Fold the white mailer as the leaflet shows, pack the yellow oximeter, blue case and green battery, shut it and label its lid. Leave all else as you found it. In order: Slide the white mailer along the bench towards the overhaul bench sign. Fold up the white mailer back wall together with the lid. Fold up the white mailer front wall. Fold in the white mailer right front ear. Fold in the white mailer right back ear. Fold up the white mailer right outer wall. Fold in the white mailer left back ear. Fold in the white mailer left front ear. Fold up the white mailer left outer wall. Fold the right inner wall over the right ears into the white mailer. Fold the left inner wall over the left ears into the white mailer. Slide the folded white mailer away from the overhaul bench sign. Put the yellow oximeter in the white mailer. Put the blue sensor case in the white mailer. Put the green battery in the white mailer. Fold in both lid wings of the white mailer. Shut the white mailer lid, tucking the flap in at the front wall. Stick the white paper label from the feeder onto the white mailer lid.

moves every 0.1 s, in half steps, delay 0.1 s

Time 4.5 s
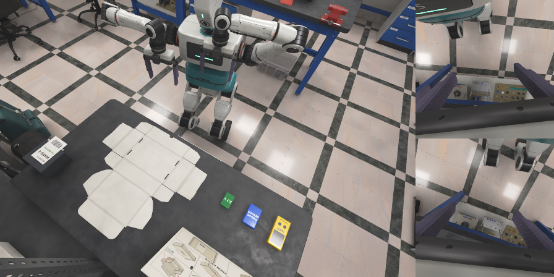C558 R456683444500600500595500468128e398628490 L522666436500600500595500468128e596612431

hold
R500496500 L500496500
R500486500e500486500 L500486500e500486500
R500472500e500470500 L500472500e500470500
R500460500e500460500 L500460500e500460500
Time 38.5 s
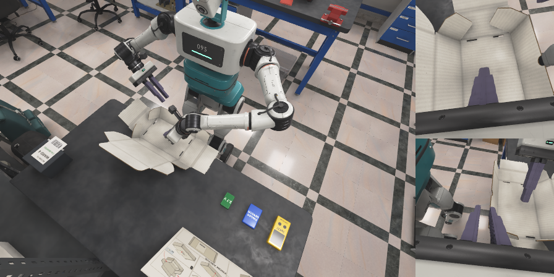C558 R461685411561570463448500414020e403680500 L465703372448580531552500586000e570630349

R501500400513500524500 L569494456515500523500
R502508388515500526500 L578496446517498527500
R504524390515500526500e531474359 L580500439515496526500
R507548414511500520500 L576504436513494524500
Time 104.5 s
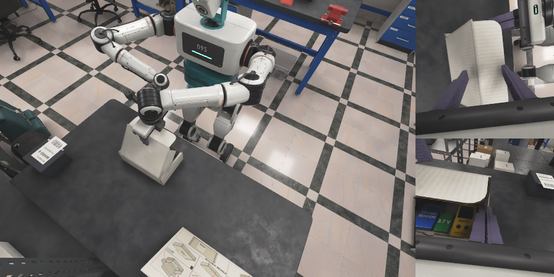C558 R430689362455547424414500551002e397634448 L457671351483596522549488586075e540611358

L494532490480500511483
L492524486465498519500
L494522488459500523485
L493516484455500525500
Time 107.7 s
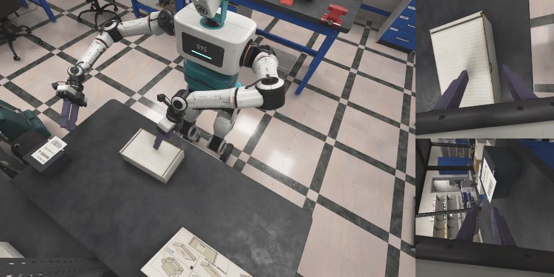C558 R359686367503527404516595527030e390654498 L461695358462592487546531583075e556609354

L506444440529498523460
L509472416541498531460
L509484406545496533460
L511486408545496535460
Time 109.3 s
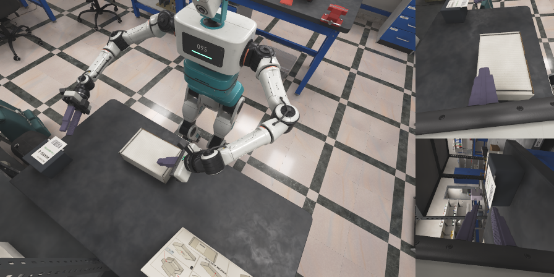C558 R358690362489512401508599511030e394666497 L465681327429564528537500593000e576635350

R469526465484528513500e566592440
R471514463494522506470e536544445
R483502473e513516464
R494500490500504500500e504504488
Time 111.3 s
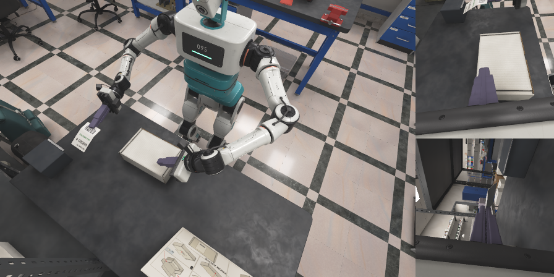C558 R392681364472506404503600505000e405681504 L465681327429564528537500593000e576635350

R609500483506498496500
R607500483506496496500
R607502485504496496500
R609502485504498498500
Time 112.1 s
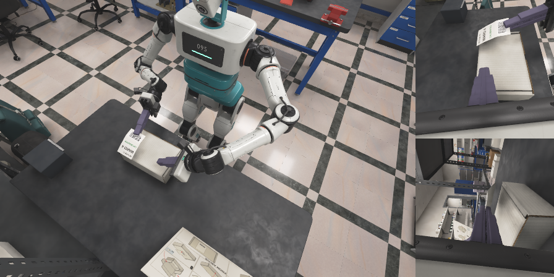C558 R443682357475515404508599514000e423699482 L465681327429564528537500593000e576634350

R566500490e541520465
R524500497502498500500e514506488
hold
hold
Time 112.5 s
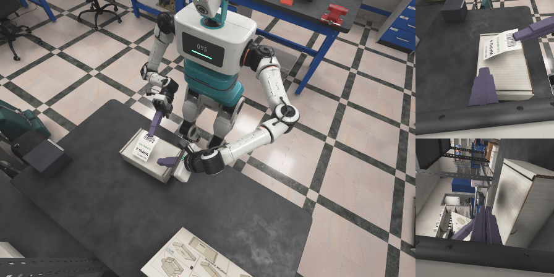C558 R451682356476517404509598515000e429702477 L465681327429564528537500593000e576634350

hold
hold
R500520502
R502540504 L492502504
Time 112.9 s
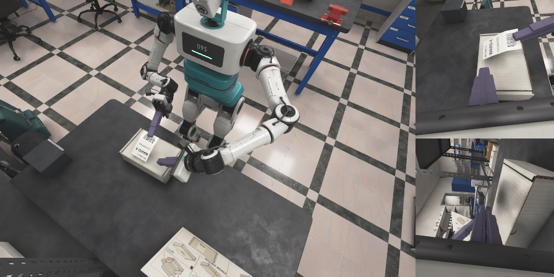C558 R451682356476517404509598515000e429701477 L465681327429564528537500593000e576634350

R504544506 L457506523502500504500
R504536508 L421512545502500506500
R502522506 L402516555502500506500
L406520553502498508500e438512500
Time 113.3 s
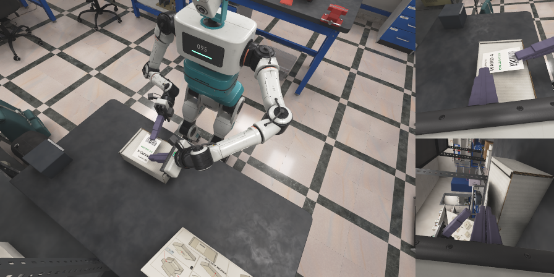C558 R452691358476517404509598515000e431703483 L450683335427561529537500593000e567637349

L433534536502498506500
L463548519
L486548508500500502500
R500500500500500500512 L498538502
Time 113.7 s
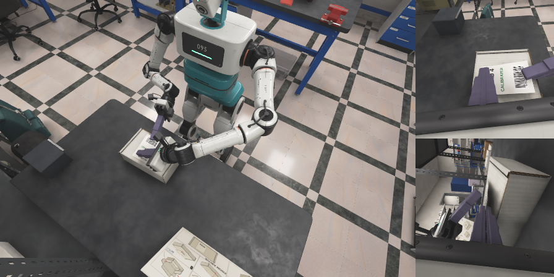C558 R452691358476517404509598515000e431703483 L440692341425559529536500593000e559642350

R500498500 L500520500
R500494500
hold
R502498504
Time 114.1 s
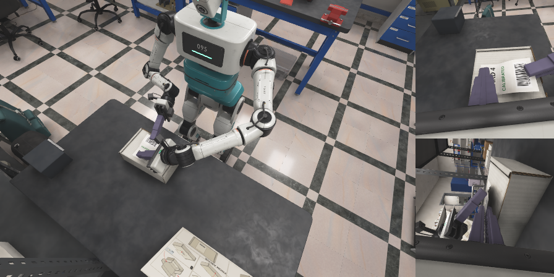C558 R452690358476517404509598515012e431703483 L440693341424558529536501593000e559643350

R505498528
R502494552 L506514504
R476494555498490498500 L511514516
R445496544498482496500 L517516527
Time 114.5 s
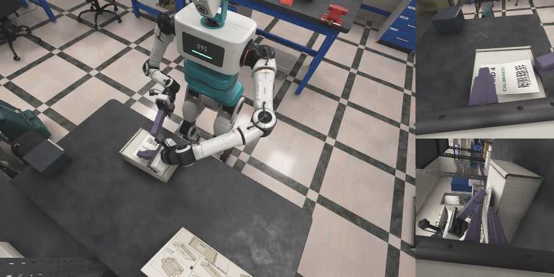C558 R451689367479517404509598515012e426701492 L440693342424558529536501593000e561643350

R423498534498478496500 L521516531
R415496525498478496500 L521514533
R411492521498480498500 L521514531
R409492517498484498500 L523516533
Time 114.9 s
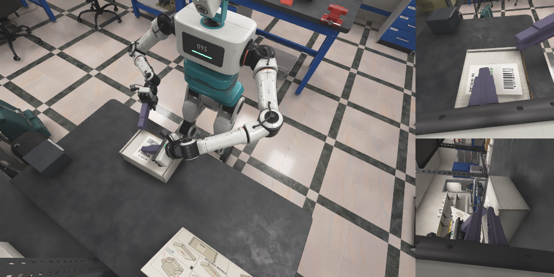C558 R433688373496516401509598515012e406681509 L444693349423558529536501593000e567642350

R407492515498486498500 L523516533
R407492515498486498500 L523516533
R409492515500486498500 L521516533
R416492513500486498540 L521516531
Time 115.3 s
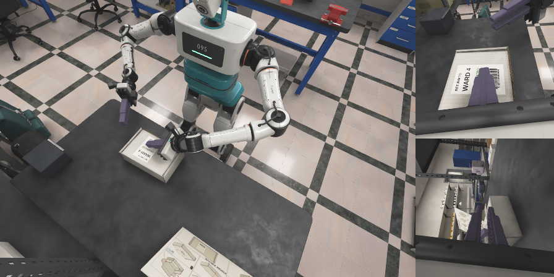C558 R413686377507515401509598515012e399665517 L448694356423558529536501593000e572641350

R448496506498492498540 L515514521
R484500501498498500540
R500502500500500500540
R500500498500500500540
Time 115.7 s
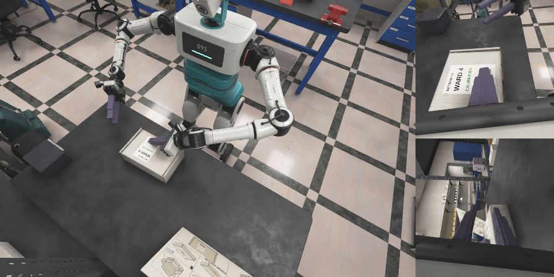C558 R406686378511514402509598515046e399662518 L450694358424558529536501593000e574640350

R500500498500500500540
R500500498500500500540
R500500498500500500540
R500502500500500500537
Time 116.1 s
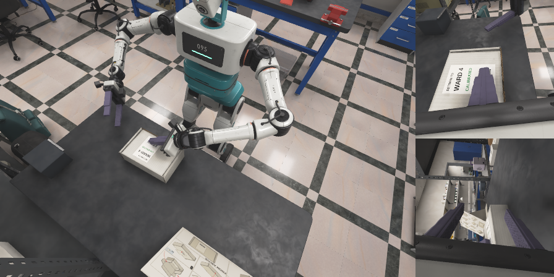C558 R406685378511514402509598515092e399662518 L450694358424558529536501593000e574640350

R500502500 L502514500
hold
hold
hold
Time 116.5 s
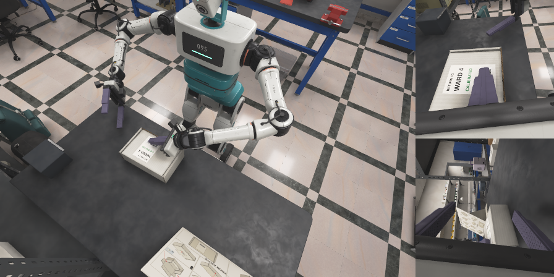C558 R406685378511514402509599515128e399662518 L449694358424558529536501593000e574640350

hold
L502514498
L495514484
L485514470
L481514461
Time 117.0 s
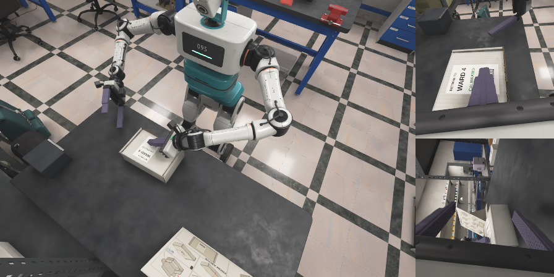C558 R406685378511514402509599515128e399662518 L447693355424558529536501593000e571641350

L483514463e472506501
L491514478e478498499
hold
hold
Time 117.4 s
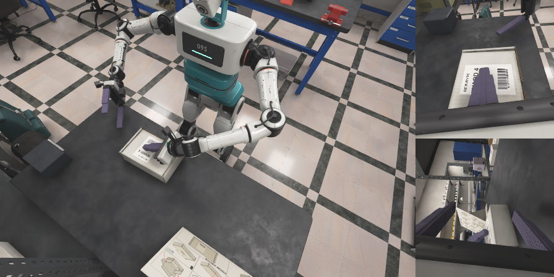C558 R406686378511514402509599515128e399662518 L445693350424558529536501593000e567642350

L502516496
L495516484
L487514472
L483514465
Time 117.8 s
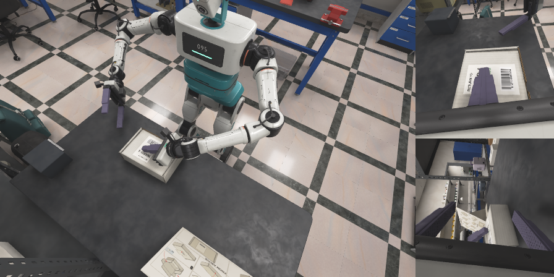C558 R406685378511514402509599515128e399662518 L443693346424558529536501593000e564642350

L485516466
L493516478
L498516492500500496500
hold
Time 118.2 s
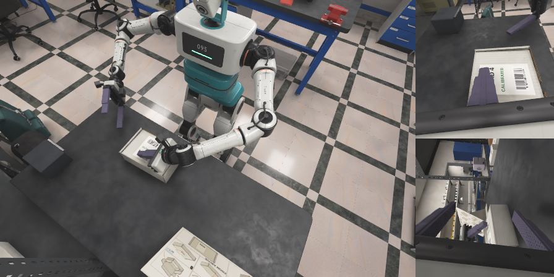C558 R406685378511514402509599515128e399662518 L440693341424558529536501593000e560643350

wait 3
R500502498
R500502496
hold
R498502498
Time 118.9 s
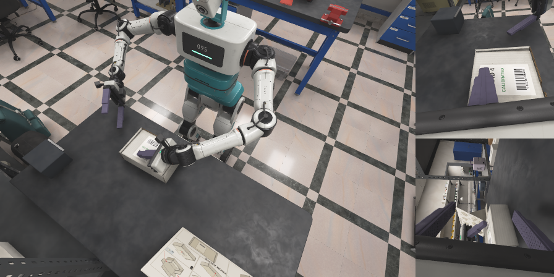C558 R406685377511514402509599515128e399663518 L440693341424558529536501593000e560643350

hold
hold
L512476496500500496540
L524438493500500494540
L551430482496500492540
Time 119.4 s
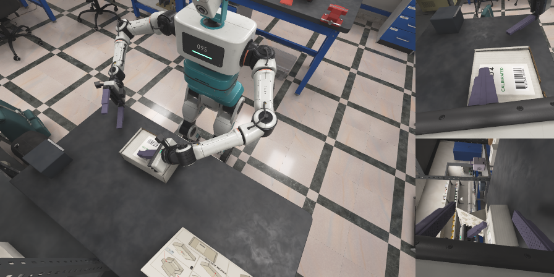C558 R406686377511514402509598515128e399663518 L441692341424558530536500593000e561642350

L581460477494500490540
L595476469496500490540
L599480469496502488540e564470504
L597480469496502488540e562470508
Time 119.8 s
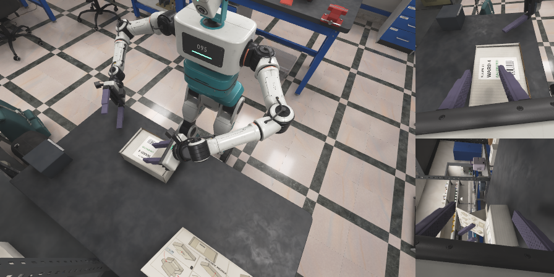C558 R406686377511514402509598515128e399662518 L459680335429565527536500593082e577632350

L597482469496500488538
L597484469496500488500
L597482469496502488500
L597482471496502488500
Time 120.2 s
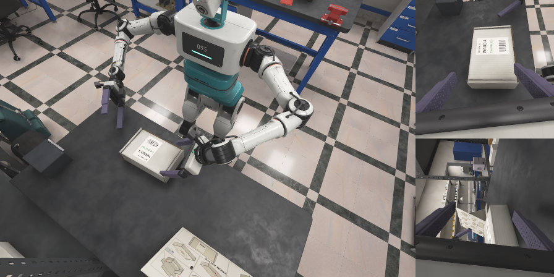C558 R406686377511514402509598515128e399662518 L481676329435572525536500593128e590628353

L589484471496500488500
L555490482
L518496495
hold
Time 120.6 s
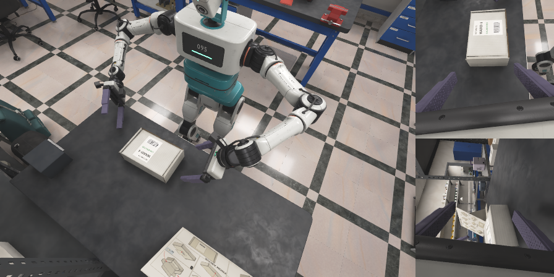C558 R406686377511514402509599515128e399662518 L496673324439576523536500593128e596626355

L498500500
hold
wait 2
R502500502
hold
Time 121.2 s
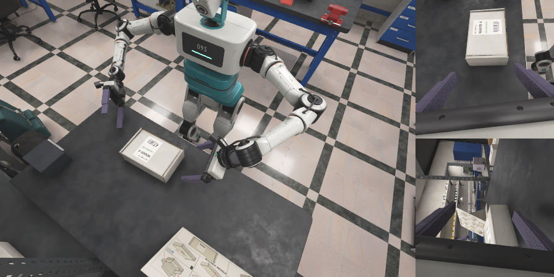C558 R406686377511514402509598515128e399662518 L496673324440576524536500593128e596626355

hold
R498498500
hold
hold
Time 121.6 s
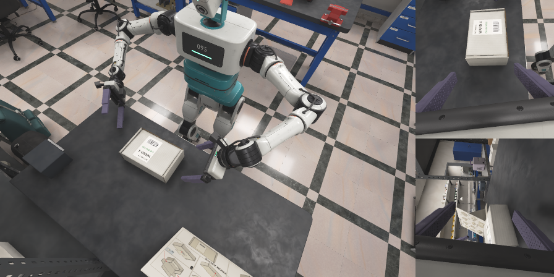C558 R406686377511514402509598515128e399662518 L496673324440576524536500593128e596626355

hold
hold
hold
hold
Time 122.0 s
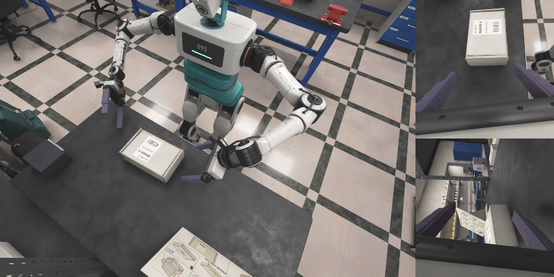C558 R406686377511514402509598515128e399662518 L496673324440576524536500593128e596626355

done
